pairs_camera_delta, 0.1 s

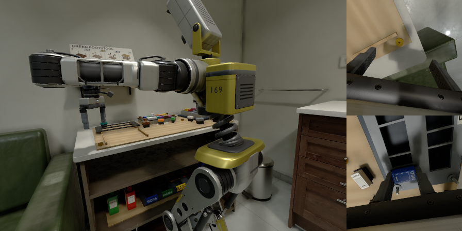R 221 -38 1264, 4 98 18, 84 -13 53, 43. L -363 36 722, 4 98 18, -17 18 -97, 110. Base. Camera 1075, -4 -98 -18

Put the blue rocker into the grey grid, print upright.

R: grip=+10 | L: position x=+0 y=+0 z=+0 | base forward=+0 left=+0 turn_left=+0.0
